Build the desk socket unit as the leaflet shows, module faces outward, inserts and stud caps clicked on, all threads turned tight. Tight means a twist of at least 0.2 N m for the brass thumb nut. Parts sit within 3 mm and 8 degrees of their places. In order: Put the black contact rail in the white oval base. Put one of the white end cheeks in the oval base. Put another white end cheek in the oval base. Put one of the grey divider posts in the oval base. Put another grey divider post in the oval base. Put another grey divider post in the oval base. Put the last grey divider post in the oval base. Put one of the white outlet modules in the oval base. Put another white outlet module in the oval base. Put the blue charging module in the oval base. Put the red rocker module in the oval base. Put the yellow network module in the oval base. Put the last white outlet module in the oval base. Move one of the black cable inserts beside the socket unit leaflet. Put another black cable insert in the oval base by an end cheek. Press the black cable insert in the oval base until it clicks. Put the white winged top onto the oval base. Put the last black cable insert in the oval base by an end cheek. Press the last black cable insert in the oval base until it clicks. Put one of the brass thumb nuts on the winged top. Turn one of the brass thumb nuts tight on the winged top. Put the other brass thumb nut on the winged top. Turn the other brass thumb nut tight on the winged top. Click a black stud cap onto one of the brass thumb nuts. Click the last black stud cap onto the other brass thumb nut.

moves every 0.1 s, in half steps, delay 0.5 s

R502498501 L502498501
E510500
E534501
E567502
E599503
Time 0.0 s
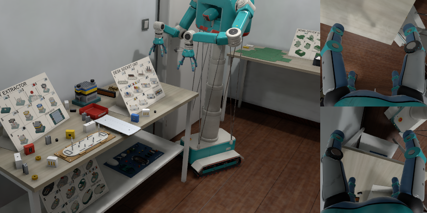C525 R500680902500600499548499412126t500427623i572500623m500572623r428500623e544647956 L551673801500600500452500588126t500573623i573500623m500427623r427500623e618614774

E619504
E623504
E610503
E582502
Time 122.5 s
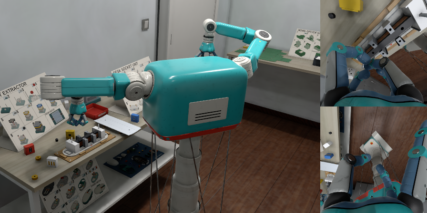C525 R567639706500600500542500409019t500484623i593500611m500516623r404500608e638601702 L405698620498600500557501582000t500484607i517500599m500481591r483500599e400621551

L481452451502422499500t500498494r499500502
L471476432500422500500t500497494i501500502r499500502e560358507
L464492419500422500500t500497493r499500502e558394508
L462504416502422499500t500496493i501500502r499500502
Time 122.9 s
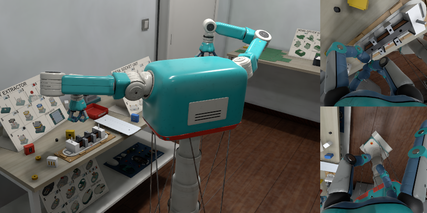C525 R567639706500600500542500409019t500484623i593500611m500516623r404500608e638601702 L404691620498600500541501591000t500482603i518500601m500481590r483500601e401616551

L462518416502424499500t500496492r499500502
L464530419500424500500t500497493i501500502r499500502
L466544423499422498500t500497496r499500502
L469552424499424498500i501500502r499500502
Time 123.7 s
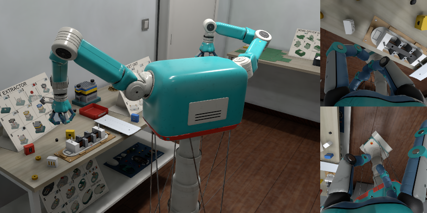C525 R567639706500600500542500409019t500484623i593500611m500516623r404500608e638601702 L392685593499600500432499574000t500482600i519500605m500481588r480500606e417578551

L497532495i501500502r498500502
L500508500500498500500t500497492i501500502r498500502
L502498499t500497493
Lt500497495i501500502r499500502
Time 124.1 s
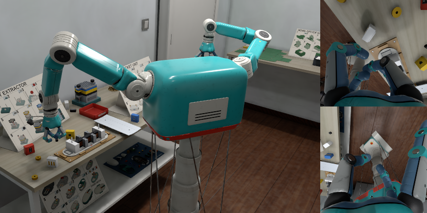C525 R567639706500600500542500409019t500484623i593500611m500516623r404500608e638601702 L385697577500600500403500526000t500482601i521500607m500481589r479500609e414583551

Li501500502m500499503r499500502
Li501500502r498500502
Li502500502r498500502
Lt500496493
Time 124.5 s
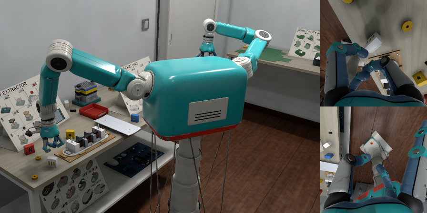C525 R567639706500600500542500409019t500484623i593500611m500516623r404500608e638601702 L384705575501600500401501515000t500482600i522500610m500481588r477500611e410589550

Lt500497494i502500502r498500502
Lt500497496
Li502500502r498500502
Lr498500502
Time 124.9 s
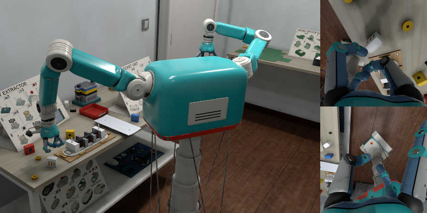C525 R567639706500600500542500409019t500484623i593500611m500516623r404500608e638601702 L384705574501600500401501515000t500482600i523500612m500481588r475500613e410589550

Lt500497495i502500502
Lt500497494r498500502
Lt500497493i502500502r498500501
Lr498500501
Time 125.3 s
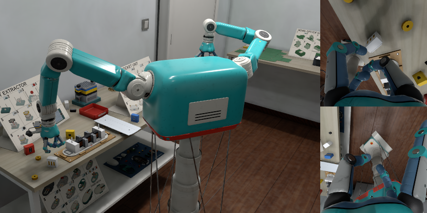C525 R567639706500600500542500409019t500484623i593500611m500516623r404500608e638601702 L384705574501600500401501515000t500482600i525500614m500481588r473500616e410589550

Li502500502r498500501
Lt500497496
Li502500501r498500501
Li502500501r498500501
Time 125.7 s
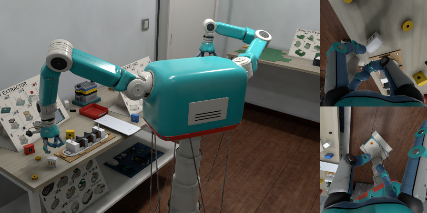C525 R567639706500600500542500409019t500484623i593500611m500516623r404500608e638601702 L384705574501600500401501515000t500482600i527500616m500481588r471500618e410589550

Li502500501r498500501
Lt500497495i502500501
Lt500497494i502500501r499500501
Lt500497493i502500501r499500501
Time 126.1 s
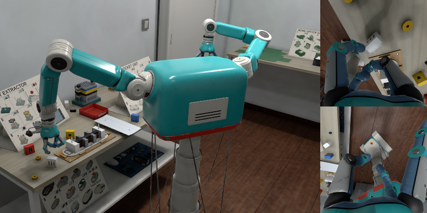C525 R567639706500600500542500409019t500484623i593500611m500516623r404500608e638601702 L384705574501600500401501515000t500482600i530500618m500481588r469500619e410589550

Lt500497492i498500501r502500501
Lt500496491i497500501r503500501
Lt500496491i497500501r503500501
Lt500496492i497500501r503500501
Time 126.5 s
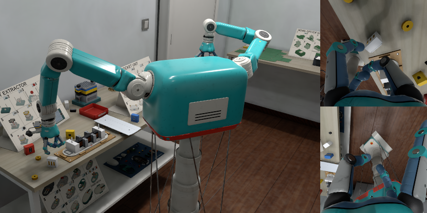C525 R567639706500600500542500409019t500484623i593500611m500516623r404500608e638601702 L384705574501600500401501515000t500482601i532500619m500481589r467500620e410589550

Li497500501r503500501
Li497500501r503500501
Lt500496491
Li499500501
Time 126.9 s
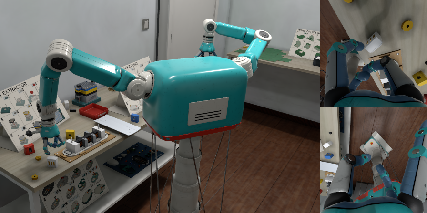C525 R567639706500600500542500409019t500484623i593500611m500516623r404500608e638601702 L384705574501600500401501515000t500482599i531500620m500481588r468500621e410589550

Li500500501
hold
hold
L499522498499500503500
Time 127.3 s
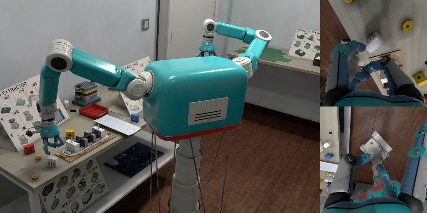C525 R567639706500600500542500409019t500484623i593500611m500516623r404500608e638601702 L384705574501600500401501515000t500482599i528500622m500481588r471500622e410589550

L498544496498500505500t500496491
L500540496
L501526497
L500518500
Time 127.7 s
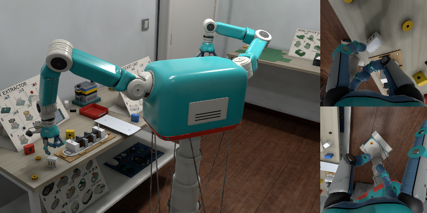C525 R567639706500600500542500409019t500484623i593500611m500516623r404500608e638601702 L384705574501600500401501515000t500482599i528500623m500481587r472500623e410589550

L500516500
L500510500
hold
hold
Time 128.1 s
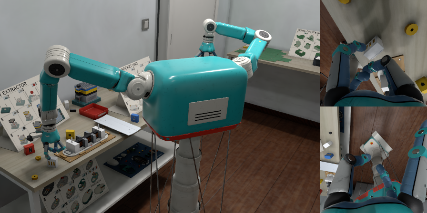C525 R567639706500600500542500409019t500484623i593500611m500516623r404500608e638601702 L384712574498600499401499515000t500482599i528500623m500481587r472500623e408595549

hold
L501498497i497500501r503500501
hold
Li497500501r503500501
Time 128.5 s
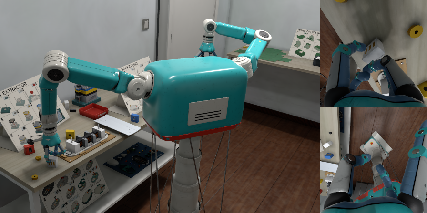C525 R567639706500600500542500409019t500484623i593500611m500516623r404500608e638601702 L384716574498600499401498515000t500482598i528500623m500481587r472500623e406599547

Li497500501r503500501
Li497500501r503500501
Li496500500r504500500
Li495500500r505500500
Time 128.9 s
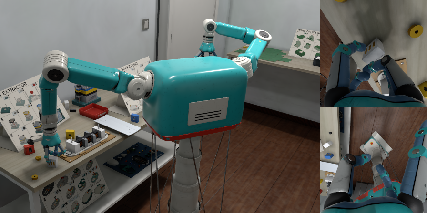C525 R567639706500600500542500409019t500484623i593500611m500516623r404500608e638601702 L384716574498600499401498515000t500482598i528500623m500481587r472500623e406599547

Li494500499r505500499
Li494500499r505500499
Li495500499r505500499
Lr504500499
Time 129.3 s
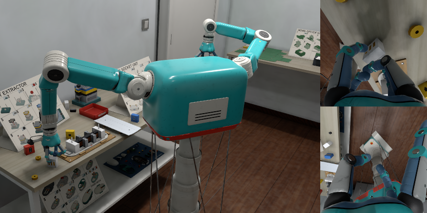C525 R567639706500600500542500409019t500484623i593500611m500516623r404500608e638601702 L384716574498600499401498515000t500482598i524500625m500481587r476500625e406599547

Li496500499r505500499
L500494500500502500500i495500498r506500499
L500474500500504500500i493500497
L504450503500510500500i492500497r507500497
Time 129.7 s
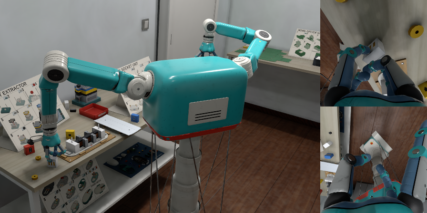C525 R567639706500600500542500409019t500484623i593500611m500516623r404500608e638601702 L384716574498600499401498515000t500482598i518500624m500481587r481500624e406599547

L514430518497532499500
L524422533497556499500t500496492i492500497
L529428541497570499500
L531436542497574499500
L531442542496576497500
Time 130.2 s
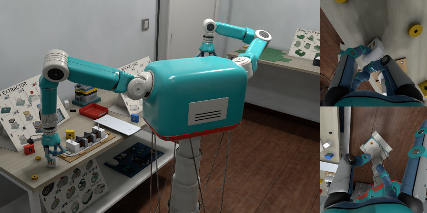C525 R567639706500600500542500409019t500484623i593500611m500516623r404500608e638601702 L384714574498600499401498516000t500482598i517500624m500481587r483500625e407597548

L531444542495576498500
L532452544495574498500
L536462547496574497500
L540474554496576497500
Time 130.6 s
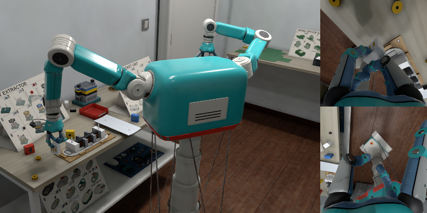C525 R567639706500600500542500409019t500484623i593500611m500516623r404500608e638601702 L388699580498600498414499551000t500482598i516500624m500481587r483500624e413583552

L542486557496576497500
L544494558496574497500
L543502556495574496500
L530526540495572496500
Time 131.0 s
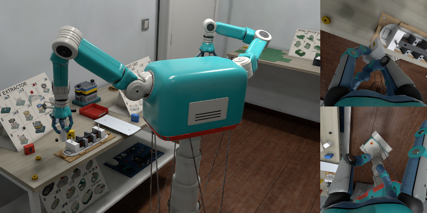C525 R567639706500600500542500409019t500484623i593500611m500516623r404500608e638601702 L395687589497600496454502589000t500482598i516500624m500481587r483500624e417577552

L517552523496566497500
L507560510499546498500
L504554503499524498500
L504532498
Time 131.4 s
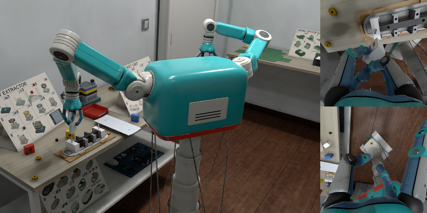C525 R567639706500600500542500409019t500484623i593500611m500516623r404500608e638601702 L405684601496600494510506599000t500482598i516500624m500481587r483500624e414581552

L502510499500502500500
hold
hold
L498496501
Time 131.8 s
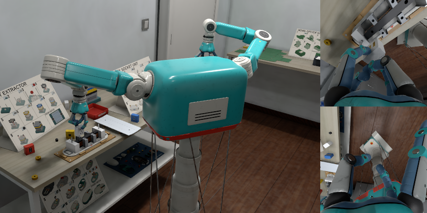C525 R567639706500600500542500409019t500484623i593500611m500516623r404500608e638601702 L409693608495600493554508584000t500482598i516500624m500481587r483500624e404604548

L497498504498500501500
L499508503
L500516500
L501514497
